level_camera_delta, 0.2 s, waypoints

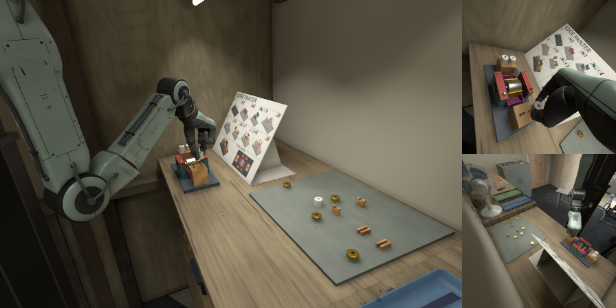R -128 322 847, -1 100 1, 45 -1 89, 7, tips 20 38 148, 21 73 150, 8 54 76, -13 52 68. Base. Camera 1277, -2 37 93, 100 7 0

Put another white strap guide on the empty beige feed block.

R500504499500500500493t501511497i502490497m500499501r500500500 B500500500
